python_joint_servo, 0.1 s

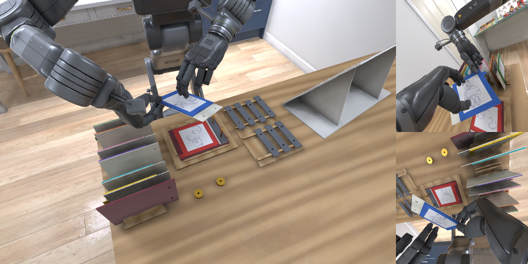R joints 75 37 -71 71 -72 99 -96, 465 -149 180, -62 71 -34, 23 -26 -94, 0, tips 15 40 124, 24 53 125, 7 54 125, -10 43 56, -22 42 51. L joints 124 14 -139 112 -5 -20 136, 460 -59 200, 17 -30 -94, -62 71 -34, 45, tips 15 -17 124, 24 -77 126, 7 -77 125, -10 -40 66, -22 -39 59. Torso joints 324. Base. Camera 870 -165 556, -59 18 -79, 30 96 0
right.servo_j([1.311, 0.650, -1.232, 1.237, -1.265, 1.735, -1.679])
right.gripper.move(0.000)
right.move_thumb(0.015, 0.040, 0.124)
right.move_index(0.024, 0.053, 0.125)
right.move_middle(0.007, 0.054, 0.125)
right.move_ring(-0.010, 0.043, 0.056)
right.move_little(-0.022, 0.042, 0.051)
left.servo_j([2.157, 0.246, -2.426, 1.955, -0.088, -0.355, 2.375])
left.gripper.move(0.045)
left.move_thumb(0.015, -0.017, 0.124)
left.move_index(0.024, -0.077, 0.126)
left.move_middle(0.007, -0.077, 0.125)
left.move_ring(-0.010, -0.040, 0.066)
left.move_little(-0.022, -0.039, 0.059)
torso.move(0.324)
base.move(0.000, 0.000, 0.000)

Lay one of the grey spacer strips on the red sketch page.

right.servo_j([1.309, 0.654, -1.231, 1.240, -1.264, 1.733, -1.681])
right.move_thumb(0.018, 0.063, 0.113)
right.move_index(0.021, 0.041, 0.120)
right.move_middle(0.005, 0.043, 0.119)
right.move_ring(-0.010, 0.042, 0.056)
right.move_little(-0.021, 0.042, 0.050)
left.servo_j([2.156, 0.246, -2.425, 1.953, -0.089, -0.353, 2.375])
left.move_thumb(0.015, -0.017, 0.125)
left.move_index(0.024, -0.078, 0.126)
left.move_little(-0.021, -0.039, 0.058)
base.move(0.000, 0.000, 0.001)
